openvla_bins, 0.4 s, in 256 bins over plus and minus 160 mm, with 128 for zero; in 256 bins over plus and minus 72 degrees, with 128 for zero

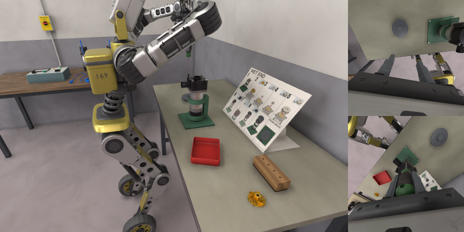R 72 -336 931, 2 87 49, 34 -46 82, 33. L 40 -416 1136, 2 87 49, -14 49 -86, 58. Base. Camera 565, -2 -87 -49

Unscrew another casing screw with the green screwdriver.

128 129 127 126 52 85 53 128 128 128 128 128 128 135 128 128 128
